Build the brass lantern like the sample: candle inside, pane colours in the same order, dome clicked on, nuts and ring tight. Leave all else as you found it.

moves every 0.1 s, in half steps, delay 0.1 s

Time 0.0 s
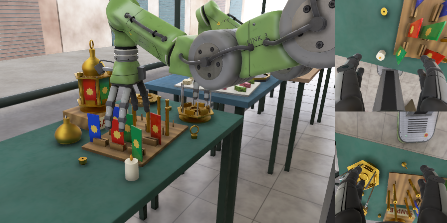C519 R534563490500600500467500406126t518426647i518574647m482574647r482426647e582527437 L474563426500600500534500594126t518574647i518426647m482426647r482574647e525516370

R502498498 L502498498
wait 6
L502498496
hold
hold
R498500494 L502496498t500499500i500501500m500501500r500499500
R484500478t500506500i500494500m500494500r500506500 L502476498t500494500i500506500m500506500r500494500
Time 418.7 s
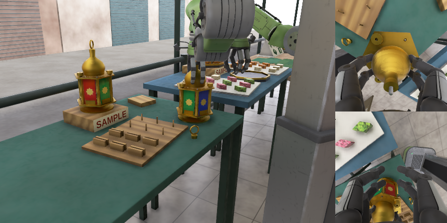C519 R571554543501600500550500413026t519479646i518521647m482521647r482479646e610519482 L528560528499600500493500600072t519544646i518455646m482456646r482544646e531519454

hold
hold
L500498496t500473495i500541490m500541490r500460490
Lt500491499i500514499m500514499r500485499
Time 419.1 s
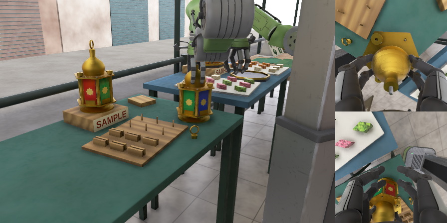C519 R571554543501600500550500413026t519479646i518521647m482521647r482479646e610519482 L528560528499600500493500600072t519544646i518456646m482456646r482544646e531519453

Lt500501500i500499500m500499500r500500501
L500496498t500501500r500501500
Lt500501500i500498500m500498500r500501500
L500496498t500501500i500498500m500498500r500501500
Lt500505500i500495500m500495500r500504500
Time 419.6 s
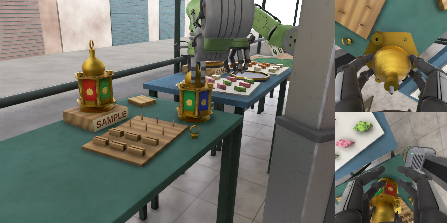C519 R571554543501600500550500413026t519479646i518521647m482521647r482479646e610519482 L528560528499600500494500600078t519547646i518453646m482453646r482547647e531519453

L500496498t499510500i500490500m500489500r500510500
L500494498
L500494498m500494500
hold
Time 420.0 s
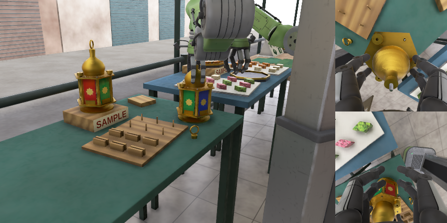C519 R571554543501600500550500413026t519479646i518521647m482521647r482479646e610519482 L527559528499600500493500600096t518556646i518444647m482444646r482555647e531518453

L500498498
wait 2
R500498498 L500498498
R500488498e498488502 L500488498e500488502
R500472498e500472502 L500472498e500472502
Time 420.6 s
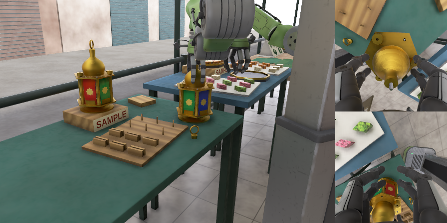C519 R571554543501600500550500413026t519479646i518521647m482521647r482479646e610519482 L527558528499600500494500600097t518557646i518443646m482443646r482557647e531518454

R502460496e500460502 L502458498e500460502
R502458496e500460502 L502458496e500458502
R500466498e498468502 L500466496e500466502
R500482498
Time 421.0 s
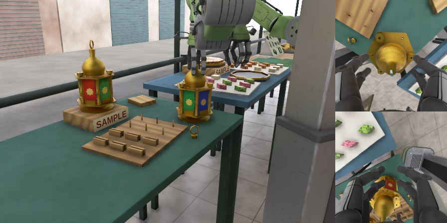C519 R571546543501600500550500413026t519479646i518521647m482521647r482479646e610511482 L528550528499600500494500600097t518557646i518443646m482443646r482557647e531511453

L500496498
hold
hold
hold
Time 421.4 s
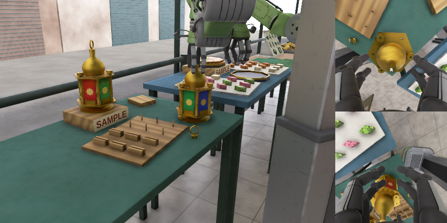C519 R571545543501600500550500413026t519479646i518521647m482521647r482479646e610509482 L527549528499600500494500600097t518557646i518443646m482443646r482557647e531509453

R492514482t500502500i500497500m500497500r500502500 L500472498t500493500i500503500m500503500r500498500e500478506
R482530470500502500500t500501500i500497499m500497499 L500446496500498500500t500487500i500508500m500509500r500493500
R480536466498512504500t500506498i500490496m500489496r500509497 L500430482500490498500t500485500i500512500m500513500r500488500
R482532470496522508500t500503500i500497500m500497500r500503500 L498432464500482496500t500492500i500512500m500513500r500488500
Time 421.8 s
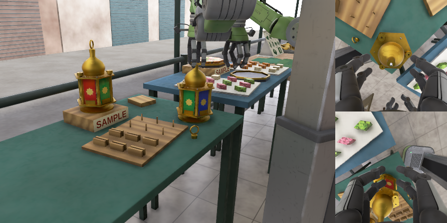C519 R569549539501600500549500413022t519480646i518519646m482519647r482481646e610512480 L527542527499600500492500600084t518548646i518448646m482448646r482553647e531505454

R484528472496526510500t500505499i500493498m500493498r500507498 L498456440500474496500i500512500m500513500r500488500e498460446
R486526472496526510500t500499501i500502502m500502502r500498502 L496486418500468496500t500499500i500512500m500512500r500488500
R486528472496526510500t500502499i500496499m500496499r500504499 L496504406498466496500t500497500i500512500m500512500r500488500
R484528472498528510500t500499501i500503502m500503502r500497502 L496512404498464496500t500494500i500512500m500510500r500488500
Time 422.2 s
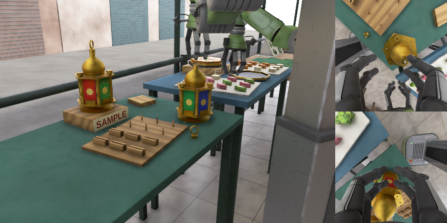C519 R565556533494600497531499405014t519484646i518514645m482514646r482485646e612519477 L527535514502600502473499596064t518542646i518462646m482463646r482538647e531499443

R484528472498528510500m500503501r500498501 L496524408500464496500t500489500i500505500m500505500r500495500
R484530474498526510500 L496534412500464496500t500488500i500505500m500504500r500495500
R484530474498526512500i500502500m500502500e508514490 L496548418500464496500t500492499i500512497m500513497r500487497e510534416
R486528472500528512500e510506486 L496558424500466496500t500499500i500502500m500502500r500498500e512534418
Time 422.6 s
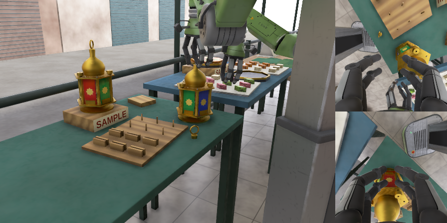C519 R561562528486599498512499401016t519483647i518516647m482516647r482484647e614525473 L526540495505600504449499586043t518530646i518470647m482471646r482530647e532505424

R486528472502528512500e528498462 L498570434500466496500t500496499i500505499m500504499r500495499e514542426
R486528470502526512500 L498578446500464496500t500499500i500496501m500495501r500504501
R486530470502526512500 L496586464502464496500t500499501i500497501
R486530474502528510500 L496590480502466498500t500501501
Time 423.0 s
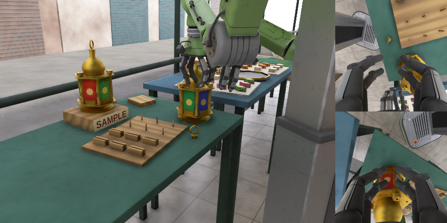C519 R558568522478598502492500400017t519483647i518517646m482517647r482484647e619526466 L525556483506600506428500570036t518527646i518475646m482475646r482525646e535514408

R486530474502528510500 L498588492502468498500m500498501
R484530476502526512500 L498584498502470498500r500501500
R484534478502526512500 L498574500502478498500
R484536482502528510500 L498560498502486500500
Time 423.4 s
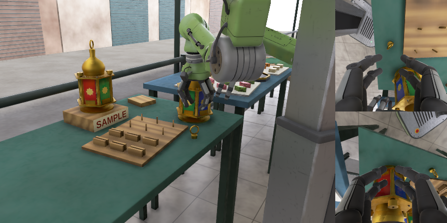C519 R554575517472596508473500404017t519483647i518517646m482517647r482484647e625529460 L524574481507599509415501552040t518528647i518472647m482472647r482527646e537521401

R486536488504528510500 L500544498502492500500
R486538496504524510500 L502530498
R486542502502514506500 L500518498
R486544506502506502500 L500510500
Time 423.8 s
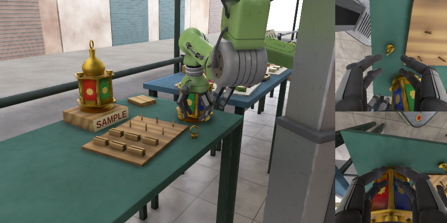C519 R551583516468594515456500410017t519483647i518517646m482517647r482484647e629530457 L524583481506599510412501548040t518528647i518472647m482472647r482528646e538523400

R488538506 L500504500
R492526504
R498516502
R498508500
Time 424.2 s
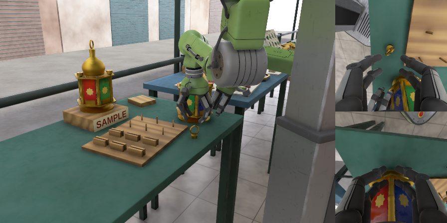C519 R548591517468593516455500411017t519483647i518517646m482517647r482484647e628531458 L524584481506599510412501548040t518528647i518472647m482472647r482528646e538524400

hold
hold
L500500500
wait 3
R500500500
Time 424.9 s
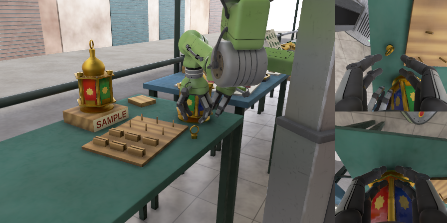C519 R548591517468593516455500411017t519483647i518517646m482517647r482484647e628531458 L524584481506599510412501548040t518528647i518472647m482472647r482528646e538524400

hold
hold
R500498500
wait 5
L506520498t500497499i500504499m500504499r500497499
L510542496t500490497i500514496m500515496r500486496
L508552494t500497499i500505499m500505499r500495499
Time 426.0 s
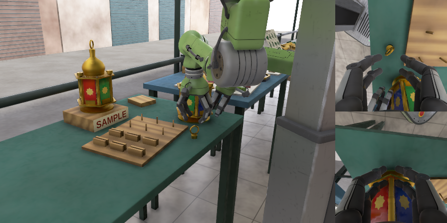C519 R548591517468593516455500411017t519483647i518517646m482517647r482484647e627531458 L525586481506599510412501548039t518528646i518473647m482472647r482527646e538524400

L502550496t500490498i500514496m500514496r500486497
L500540500t500504502i500493502m500493502r500507502
L502530498r500507502
L502520498
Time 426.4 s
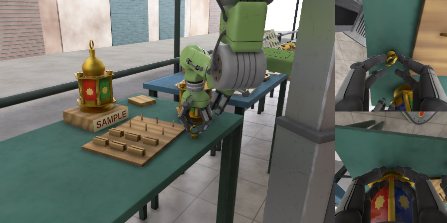C519 R548591517468593516455500411017t519483647i518517646m482517647r482484647e627531458 L525596481506599510412501548019t518519645i518484644m482484644r482516644e537525400

L502512498
L500506500t500501500
hold
hold
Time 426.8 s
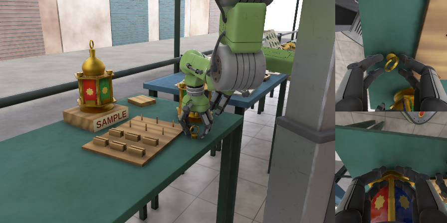C519 R548591517468593516455500411017t519483647i518517646m482517647r482484647e627531458 L525599481506599510412500548034t518525646i518474646m482474646r482525646e537526400

Lt500498500i500502500m500502500r500498500
Lt500496500i500504500m500505500r500496500
hold
Lt500496500i500504500m500505500r500496500
Lt500496500i500504500m500505500r500496500
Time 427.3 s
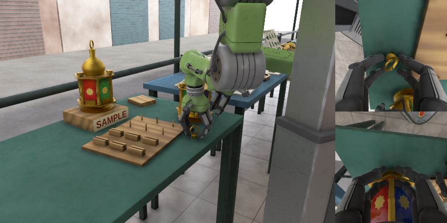C519 R548591517468593516455500411017t519483647i518517646m482517647r482484647e627531458 L525599481506599510412500548028t518522646i518477646m482478646r482522646e537526400

Lt500496500i500504500m500505500r500496500
Lt500496500i500504500m500505500r500496500
Lt500496500i500504500m500505500r500496500
Lt500496500i500504500m500505500r500496500
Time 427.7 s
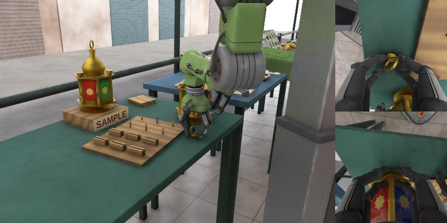C519 R548591517468593516455500411017t519483647i518517646m482517647r482484647e627531458 L525599481506599510412500548021t518518646i518481646m482484646r482518646e537526400

Lt500501500i500499500m500505500r500496500
Lt500501500i500499500m500505500r500496500
Lm500505500r500496500
Lm500505500r500496500
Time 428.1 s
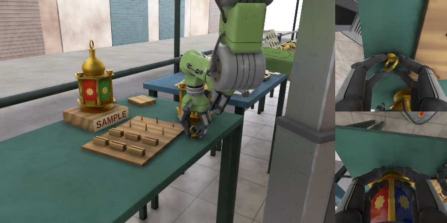C519 R548591517468593516455500411017t519483647i518517646m482517647r482484647e627531458 L525599481506599510412500548021t518518646i518481646m482489647r482513646e537526400

Lm500505500r500496500
Lm500505500r500496500
Lm500503500r500496500
Lr500496500
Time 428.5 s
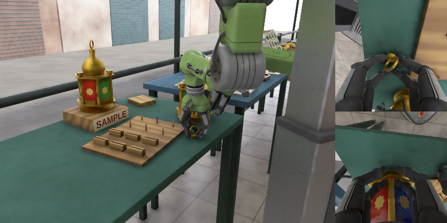C519 R548591517468593516455500411017t519483647i518517646m482517647r482484647e627531458 L525599481506599510412500548021t518518646i518481646m482495647r482509647e537526400

Lr500497500
Lt500496499i500505498m500507497r500495497
Lt500493498i500511497m500512495r500490495
Lt500492497i500512496m500513493r500489494
Lt500492497
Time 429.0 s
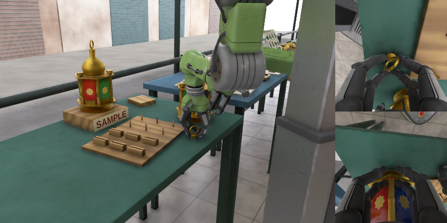C519 R548591517468593516455500411017t519483647i518517646m482517647r482484647e627531458 L525599481506599510412500548018t518517646i518483646m482496647r482508646e537526400

Lm500512494r500489495
hold
hold
R500504500
R502512500
